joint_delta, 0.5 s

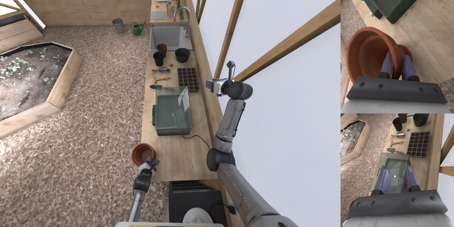R joints 31 -1 10 99 27 -83 158, 650 -219 518, 73 41 -55, 40 -90 -14, 36. L joints -35 -4 -11 107 -17 -29 143, 271 135 166, 70 -7 -71, -57 -64 -51, 25. Torso joints 757. Base. Head 1 64. Camera 222 1 1005, 44 1 -90, 2 -100 0

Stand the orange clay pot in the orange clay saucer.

R500500500499500501500500 L516474518449469502486475 B500500500 E501499
